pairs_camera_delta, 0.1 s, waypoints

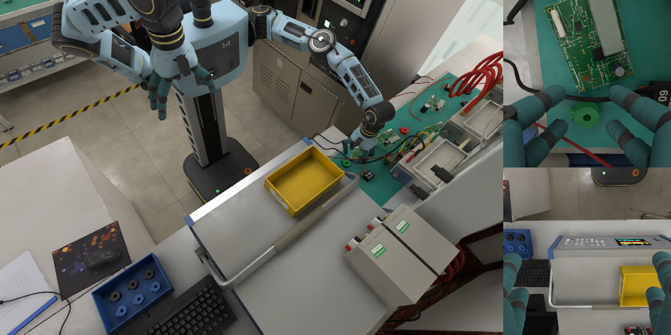R -151 -159 585, -1 52 86, 79 -52 32, 112, tips 19 -66 131, 19 66 131, -19 66 131, -19 -66 131. L 395 -52 999, -1 52 85, 62 67 -40, 37, tips 19 26 131, 19 -26 131, -19 -26 131, -19 26 131. Camera 976, 1 -52 -85

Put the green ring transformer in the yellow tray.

R: position x=-1 y=+0 z=+0 rotation rx=+0.0 ry=+0.1 rz=+0.0 | L: position x=-21 y=+27 z=+13 rotation rx=-0.2 ry=+0.3 rz=+0.4 grip=-1 thumb thumb_x=+0 thumb_y=+1 thumb_z=+0 index index_x=+0 index_y=+0 index_z=+0 middle middle_x=+0 middle_y=+0 middle_z=+0 ring ring_x=+0 ring_y=+0 ring_z=+0
